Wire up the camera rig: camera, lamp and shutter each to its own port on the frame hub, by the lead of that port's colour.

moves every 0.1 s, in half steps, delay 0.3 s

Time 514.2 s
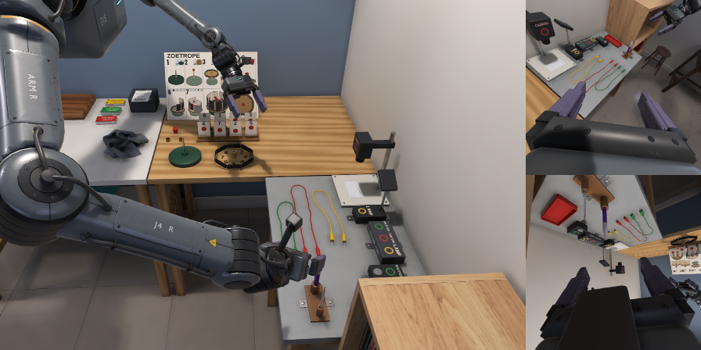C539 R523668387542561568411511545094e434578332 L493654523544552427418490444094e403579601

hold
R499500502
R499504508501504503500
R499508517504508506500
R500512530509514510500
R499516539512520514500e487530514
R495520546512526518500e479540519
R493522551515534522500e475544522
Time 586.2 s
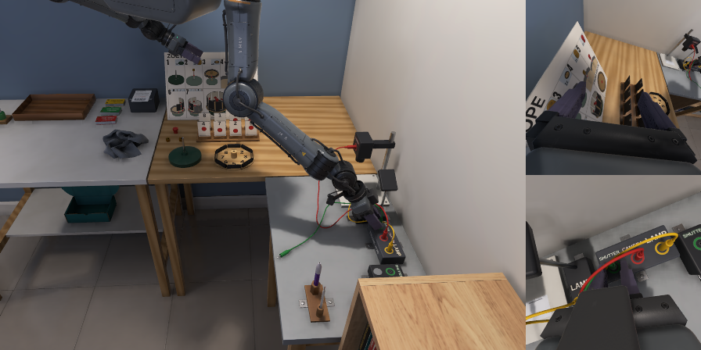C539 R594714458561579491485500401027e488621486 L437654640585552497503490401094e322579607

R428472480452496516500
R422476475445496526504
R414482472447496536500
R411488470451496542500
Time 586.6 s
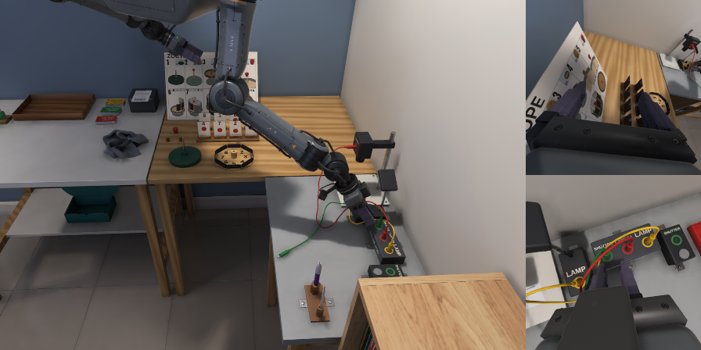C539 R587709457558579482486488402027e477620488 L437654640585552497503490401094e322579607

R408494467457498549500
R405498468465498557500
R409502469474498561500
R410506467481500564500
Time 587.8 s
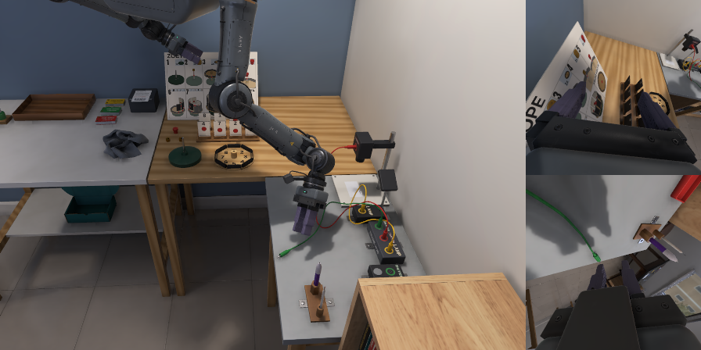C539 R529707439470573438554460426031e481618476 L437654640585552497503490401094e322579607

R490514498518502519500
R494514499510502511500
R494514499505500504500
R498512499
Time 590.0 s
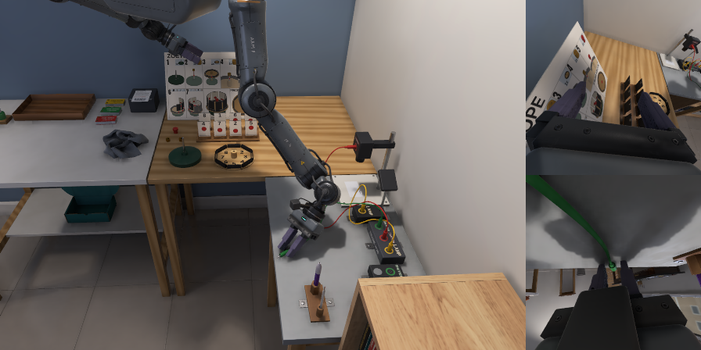C539 R520723436444570456561500421027e497620484 L437654640585552497503490401094e322579607

hold
hold
hold
R503488497495500496500e487502501
R509472495490500489500e472500494
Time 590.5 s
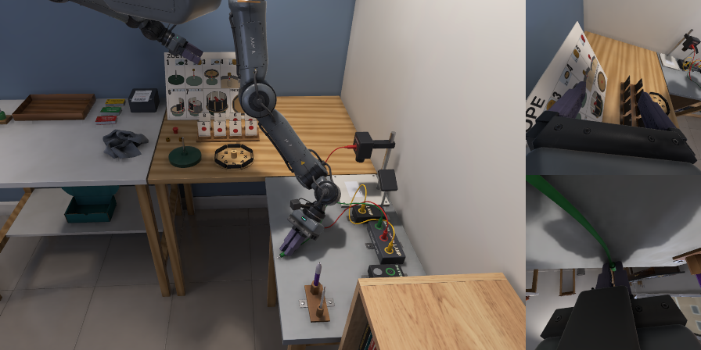C539 R520723435444570456561500421011e498620484 L437654640585552497503490401094e322579607

R522462490478502480500e463498490
R538458484469502467500e467498490
R555458478465502454500
R570458474465504445500
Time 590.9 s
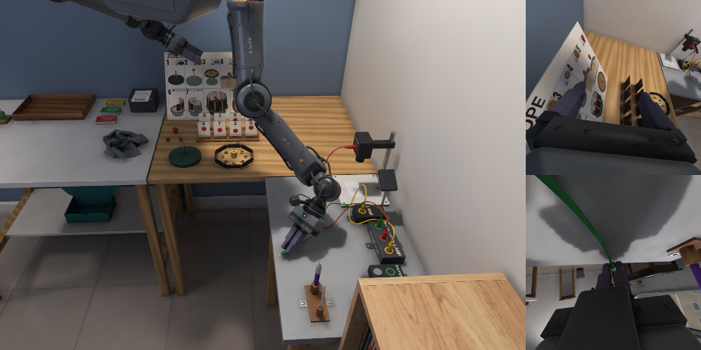C539 R521719435448571452561492421011e494621483 L437654640585552497503490401094e322579607

R583462470470504439500
R592464468478504436500
R599468467487504435500
R605474469494504432500
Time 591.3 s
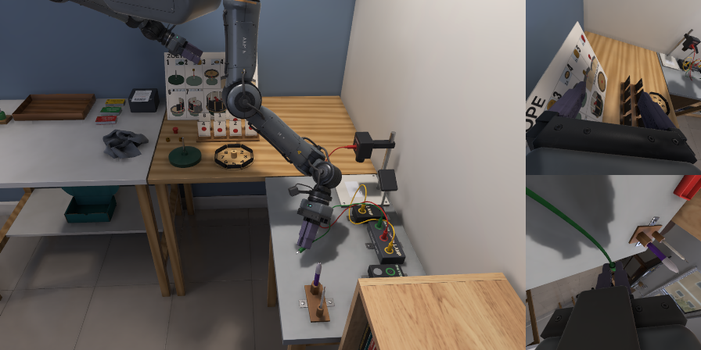C539 R532711430469572437551457426010e487620482 L437654640585552497503490401094e322579607

R607478470503504432500
R604484471512502433500
R603488473520502434500
R599492478529502438500
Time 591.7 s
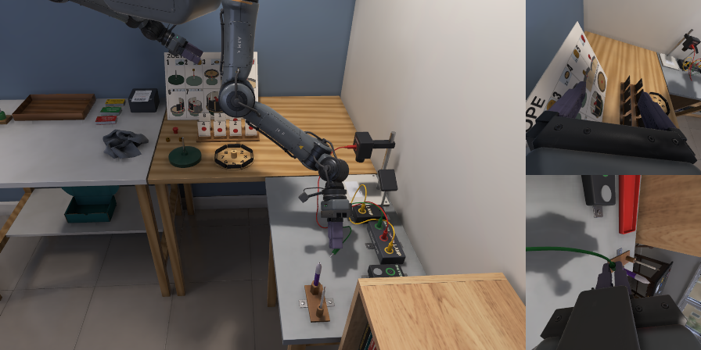C539 R557704423506571430514430430010e484621484 L437654640585552497503490401094e322579607

R589498482536502442500
R576502485543504447500
R560508493546504454500
R546510498547502462500
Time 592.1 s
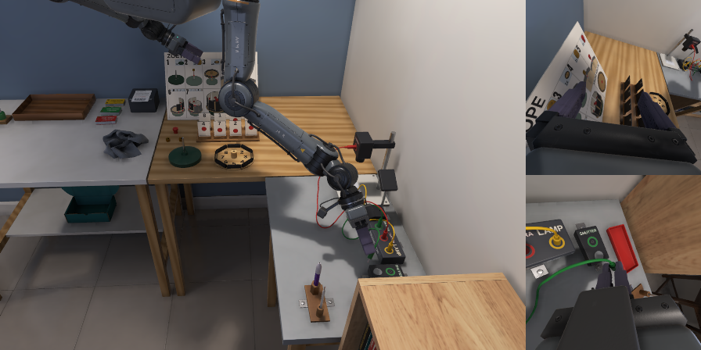C539 R576701418535571439484440421010e485621486 L437654640585552497503490401094e322579607

R530514502541500472500
R516516503534500482500
R507518503524500489500
R503516503516500494500
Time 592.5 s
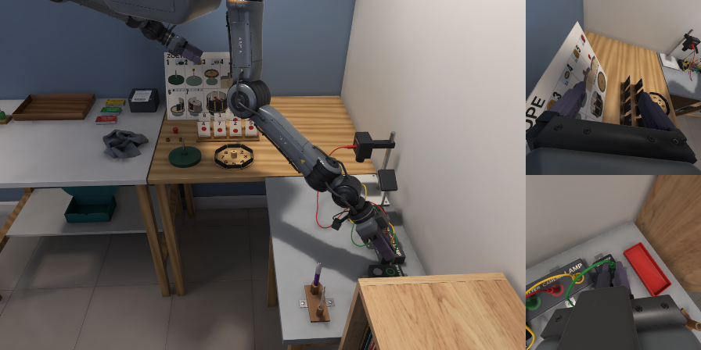C539 R590702415559571461466477409010e492620482 L437654640585552497503490401094e322579607

R499514502508500497500
R499512502
R500510500
R502508501
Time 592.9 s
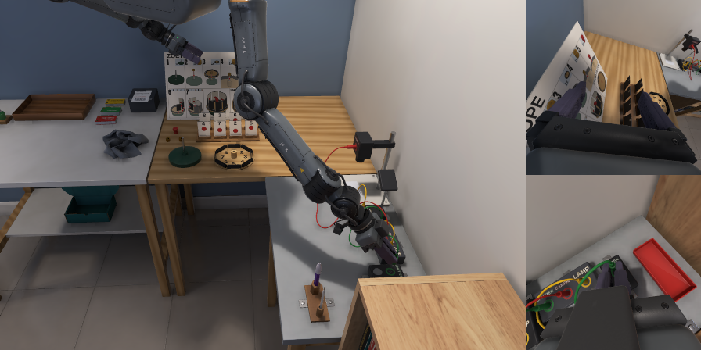C539 R592706416566571475465499406010e497619477 L437654640585552497503490401094e322579607

R500506500
hold
hold
hold
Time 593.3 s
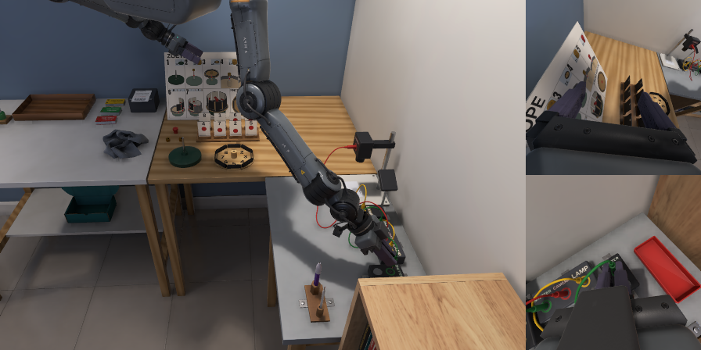C539 R592708416566571475465500406010e499618476 L437654640585552497503490401094e322579607

R498508499
R496516498
R498516499
R500514500
R500514500
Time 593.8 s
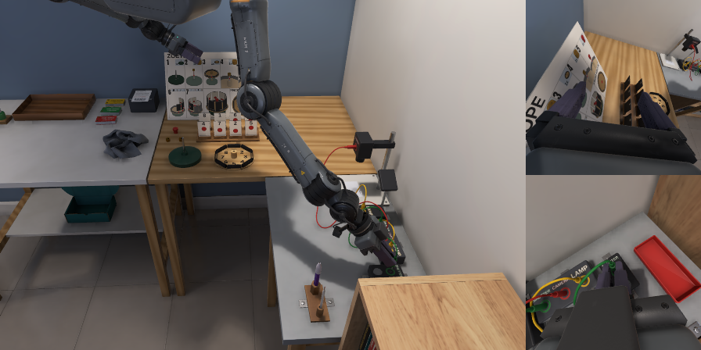C539 R592709416566571475465500406010e499618476 L437654640585552497503490401094e322579607

R498518499502500501500
R495520502503500503500
R491522505502500505500
R488528508503500508500
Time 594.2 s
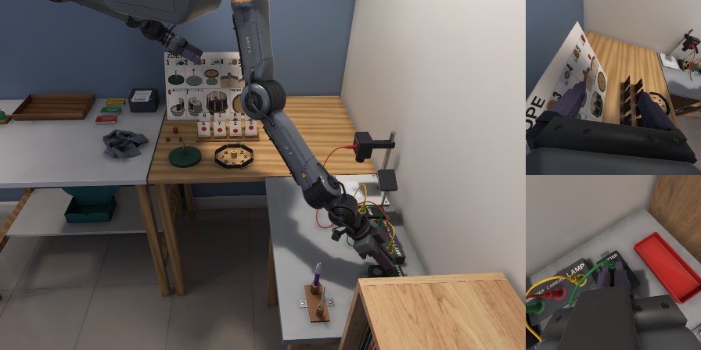C539 R592712416566570475465500406010e502617475 L437654640585552497503490401094e322579607

R485530509
R483528508503502508500
hold
hold
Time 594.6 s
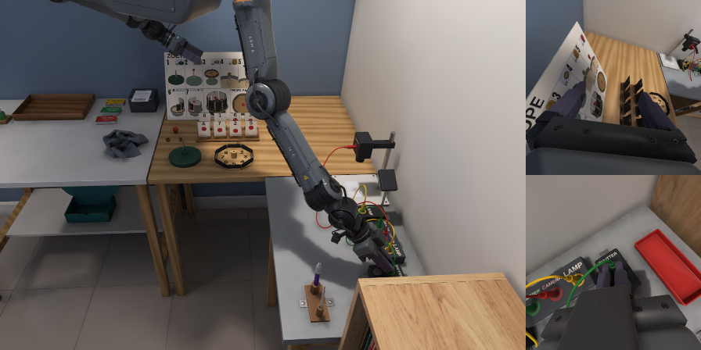C539 R592715416566571475465500406010e505616473 L437654640585552497503490401094e322579607

R489518506502500505500
R494510504501500503500
R497504503
R500500500500502500500
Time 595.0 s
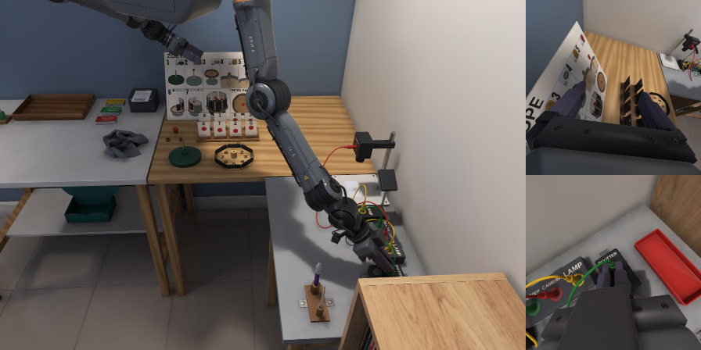C539 R592715416566571475465500406010e505616473 L437654640585552497503490401094e322579607

hold
R500500500500500500517
hold
hold
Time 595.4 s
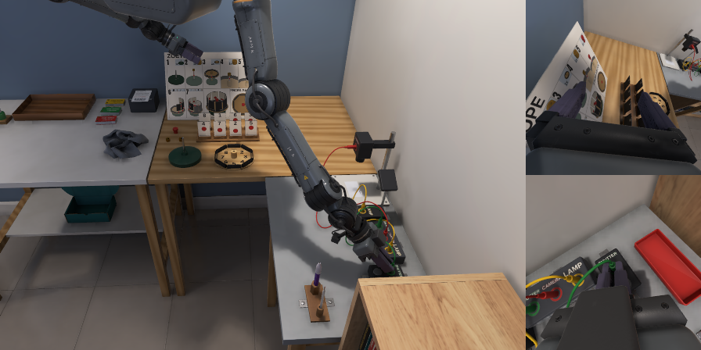C539 R592715416566571475464500407010e505616473 L437654640585552497503490401094e322579607

hold
hold
R500500500
hold
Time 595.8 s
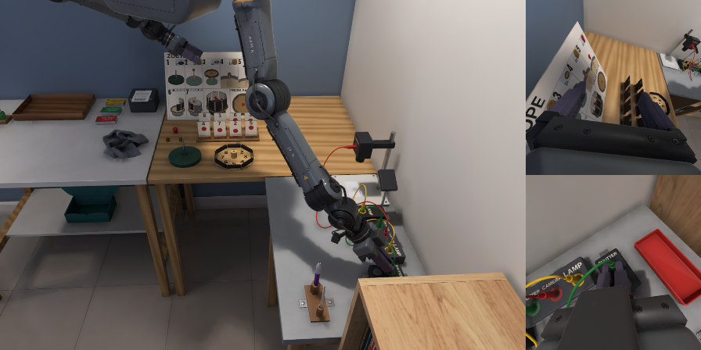C539 R592715416566571475465500406017e505616473 L437654640585552497503490401094e322579607

hold
R487488505
R472472510
R450458520500500500503e417522547
R438446523500500500513
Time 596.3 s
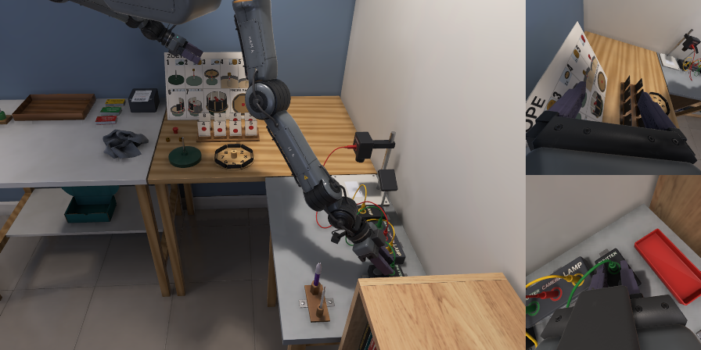C539 R592715416566571475465500406027e505616473 L437654640585552497503490401094e322579607

R429448528
R430456526500500500518
R443470521
R463480515
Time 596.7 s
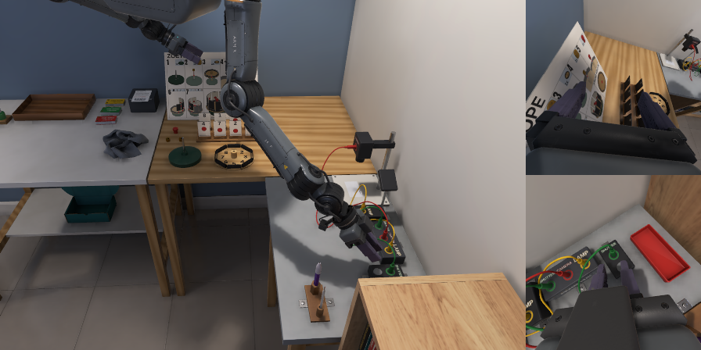C539 R582706419566571475465500406027e488620482 L437654640585552497503490401094e322579607

R482490507
hold
hold
hold
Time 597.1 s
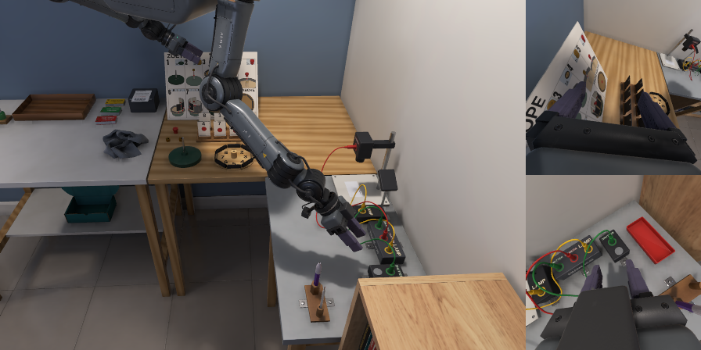C539 R569698424566571475464500407045e473620489 L437654640585552497503490401094e322579607

hold
hold
hold
hold
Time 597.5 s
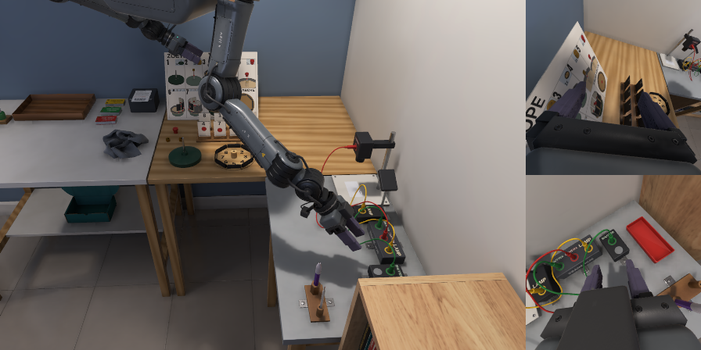C539 R569698424566571475465500406045e472620490 L437654640585552497503490401094e322579607

hold
hold
hold
hold
